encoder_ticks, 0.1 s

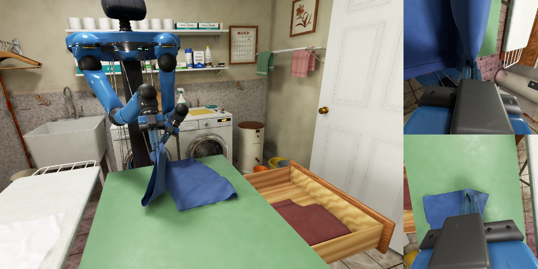R joints -28 40 82 -15 -93 24, 683 42 413, 53 -1 -85, -1 -100 0, 3. L joints 6 -20 134 41 -102 -3, 336 99 293, 18 -62 -76, -23 -78 58, 6. Torso joints 720. Base. Camera 1413 -6 697, -90 29 -32, 32 95 -4
1728,2498,2984,1879,991,2325,3,2115,1822,3570,2511,891,2018,6,720,0,0,2048

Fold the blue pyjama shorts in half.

1700,2517,2941,1869,1024,2340,1,2171,1828,3559,2537,862,1979,4,720,0,0,2048
